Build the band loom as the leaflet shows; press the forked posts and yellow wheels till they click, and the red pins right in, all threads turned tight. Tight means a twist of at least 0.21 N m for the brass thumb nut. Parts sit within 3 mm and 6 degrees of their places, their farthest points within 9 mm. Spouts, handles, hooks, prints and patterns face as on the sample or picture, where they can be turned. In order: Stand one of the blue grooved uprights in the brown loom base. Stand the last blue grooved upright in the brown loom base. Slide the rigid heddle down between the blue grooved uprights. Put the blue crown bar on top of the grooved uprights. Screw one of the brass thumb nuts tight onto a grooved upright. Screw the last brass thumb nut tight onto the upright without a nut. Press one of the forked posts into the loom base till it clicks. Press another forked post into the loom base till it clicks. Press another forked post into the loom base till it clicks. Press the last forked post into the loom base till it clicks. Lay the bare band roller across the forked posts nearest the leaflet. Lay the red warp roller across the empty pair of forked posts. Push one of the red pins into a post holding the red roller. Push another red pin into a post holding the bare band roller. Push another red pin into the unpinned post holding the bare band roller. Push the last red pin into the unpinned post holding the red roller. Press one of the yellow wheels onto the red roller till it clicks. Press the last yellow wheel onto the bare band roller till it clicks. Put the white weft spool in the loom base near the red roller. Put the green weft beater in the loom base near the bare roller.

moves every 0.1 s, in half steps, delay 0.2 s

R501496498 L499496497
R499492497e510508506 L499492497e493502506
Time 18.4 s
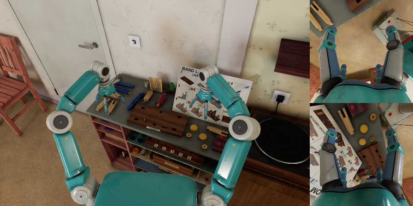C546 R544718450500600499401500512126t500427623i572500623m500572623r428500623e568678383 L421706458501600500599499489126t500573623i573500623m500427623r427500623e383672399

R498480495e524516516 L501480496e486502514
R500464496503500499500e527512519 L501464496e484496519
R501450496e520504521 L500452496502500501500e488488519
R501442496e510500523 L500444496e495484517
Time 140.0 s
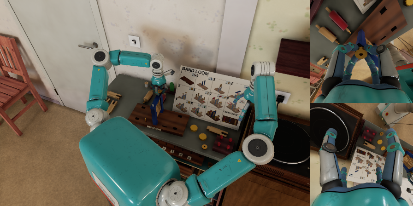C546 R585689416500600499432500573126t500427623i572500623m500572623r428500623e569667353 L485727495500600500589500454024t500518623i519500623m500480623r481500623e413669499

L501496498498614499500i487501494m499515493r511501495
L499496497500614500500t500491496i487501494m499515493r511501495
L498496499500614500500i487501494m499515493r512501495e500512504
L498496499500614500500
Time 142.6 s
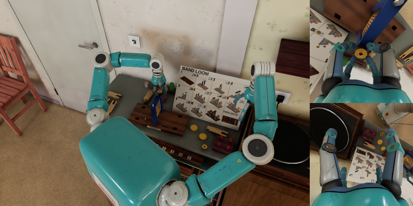C546 R585689416500600499432500573126t500427623i572500623m500572623r428500623e569667353 L485727495501600499453500412037t500525623i525500623m500475624r475500623e413675501

L499496497500384500500
L498498499500384500500e500486494
L498496499500384500500
L499496497500386500500
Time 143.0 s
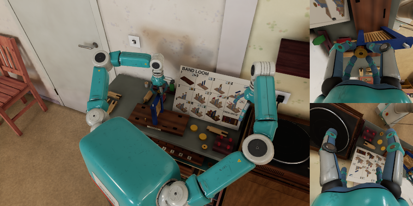C546 R585689416500600499432500573126t500427623i572500623m500572623r428500623e569667353 L485727495500600500537500407037t500525623i525500623m500475624r475500623e413672500

L498498499500386500500e501484492
L498498499500384500500
L498496499502384501500
L498496499502384501500e500482489
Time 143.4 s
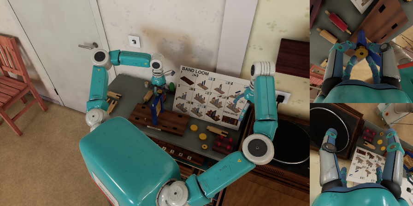C546 R585689416500600499432500573126t500427623i572500623m500572623r428500623e569667353 L485727495500600499595500467037t500525623i525500623m500475624r475500623e413669498

L498496499500384500500
L499496497500392500500
L498498499500432500500
L498498499500476500500
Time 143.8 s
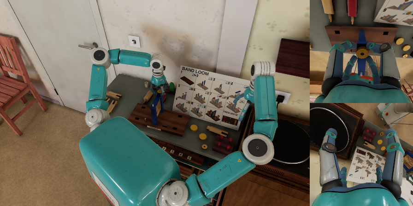C546 R585689416500600499432500573126t500427623i572500623m500572623r428500623e569667353 L485726495500600500591500542037t500525623i525500623m500475624r475500623e413665496

hold
hold
Lt500495500i494500500m500506500r505500500
L499498497500502500500
L498498499500508500500t500495500m500506500r505500500
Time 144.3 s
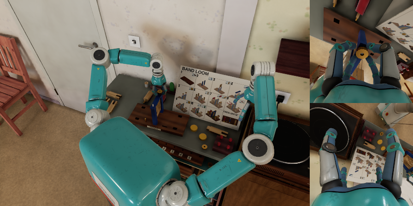C546 R585689416500600499432500573126t500427623i572500623m500572623r428500623e569667353 L485727495500600499567500575037t500525623i525500623m500475624r475500623e413664496

L498496499500518500500t500495500i494500500m500506500r505500500
L498496499500554500500t500498499i497500499m500504498r503500499e499504502
L498498499500592500500t500495497i492500496m500509495r508500496
L499498497500608500500t500494496i491500495m500511494r510500495
